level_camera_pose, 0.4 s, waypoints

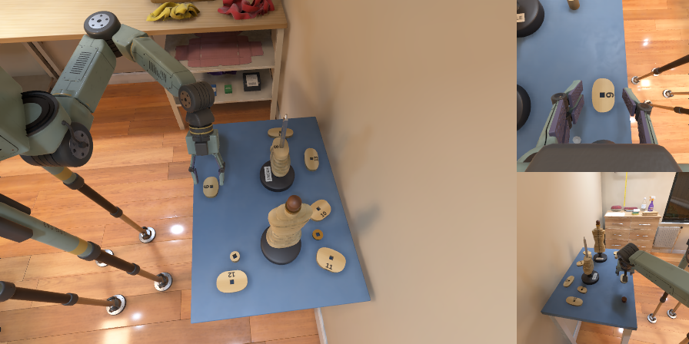R -145 675 374, 3 87 -49, -100 0 -7, 66. Base. Camera 1518, 1 86 51, 100 -1 0
R464669343503587451400500493066 B500500500

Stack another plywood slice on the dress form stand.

R464678344502587452400499493066
